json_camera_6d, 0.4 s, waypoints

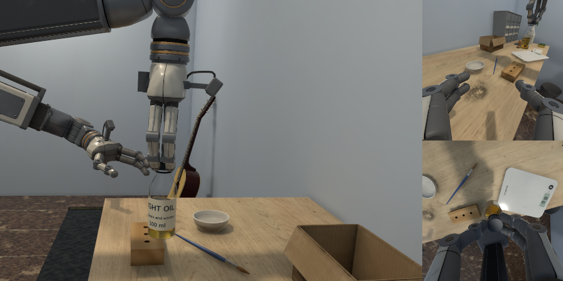R -73 28 619, -6 99 15, -4 15 -99, 17, tips 0 -15 144, 12 19 146, -12 19 146. L -199 72 962, 71 40 -58, -66 8 -75, 80, tips 0 49 145, 12 -47 146, -12 -48 147. Camera 350, 6 -98 -17
{"right": {"position": [-0.073, 0.028, 0.619], "rotation": [0.997, 0.069, -0.035, -0.045, 0.149, -0.988], "gripper": 0.017, "thumb": [0.000, -0.015, 0.144], "index": [0.012, 0.019, 0.146], "middle": [-0.012, 0.019, 0.146]}, "left": {"position": [-0.199, 0.072, 0.962], "rotation": [0.255, -0.912, -0.320, -0.660, 0.078, -0.747], "gripper": 0.080, "thumb": [0.000, 0.049, 0.145], "index": [0.012, -0.047, 0.146], "middle": [-0.012, -0.048, 0.147]}}

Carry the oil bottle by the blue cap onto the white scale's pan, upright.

{"right": {"position": [-0.059, 0.064, 0.530], "rotation": [0.970, 0.099, -0.222, -0.233, 0.122, -0.965], "gripper": 0.002, "thumb": [0.000, 0.001, 0.137], "index": [0.012, 0.005, 0.142], "middle": [-0.012, 0.004, 0.141]}, "left": {"position": [-0.199, 0.073, 0.962], "rotation": [0.255, -0.912, -0.320, -0.660, 0.078, -0.748], "gripper": 0.080, "thumb": [0.000, 0.049, 0.145], "index": [0.012, -0.048, 0.146], "middle": [-0.012, -0.048, 0.147]}}
